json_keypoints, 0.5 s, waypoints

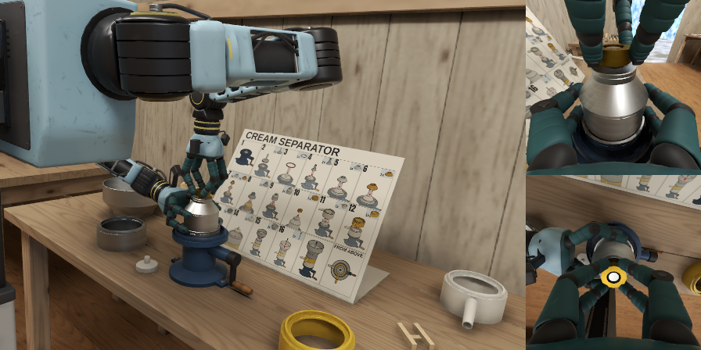R 389 -1 217, 0 0 -100, 20 -98 0, 10, tips 19 -12 130, 19 14 130, -19 15 130, -19 -14 130. L 387 1 145, -1 -98 -18, -100 1 0, 74, tips 19 45 131, 19 -45 131, -19 -51 131, -19 51 131. Base. Camera -249 -660 473, 77 59 -22, 62 -78 9
{"right": {"points": [388.9, -1.2, 336.6, 385.6, 13.8, 216.7, 391.6, -15.2, 216.5], "thumb": [18.8, -12.0, 130.2], "index": [18.6, 13.9, 130.3], "middle": [-18.6, 14.8, 130.4], "ring": [-18.6, -13.8, 130.3]}, "left": {"points": [388.2, 119.0, 166.5, 340.3, 1.2, 145.4, 434.6, 0.6, 145.3], "thumb": [18.9, 45.3, 131.1], "index": [18.6, -45.2, 131.3], "middle": [-18.6, -51.4, 131.2], "ring": [-18.6, 50.6, 131.2]}, "base": [0.0, 0.0, 0.000]}

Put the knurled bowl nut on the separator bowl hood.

{"right": {"points": [388.8, -1.1, 336.3, 384.6, 20.0, 216.4, 392.6, -21.3, 216.2], "thumb": [19.1, -19.6, 130.4], "index": [18.6, 20.8, 130.7], "middle": [-18.6, 21.5, 130.7], "ring": [-18.6, -21.0, 130.6]}, "left": {"points": [388.0, 119.4, 166.7, 347.6, 1.4, 145.7, 427.2, 1.1, 145.4], "thumb": [18.9, 34.8, 131.1], "index": [18.6, -27.4, 130.9], "middle": [-18.6, -31.7, 131.4], "ring": [-18.6, 32.0, 131.4]}, "base": [0.0, -0.2, 0.000]}
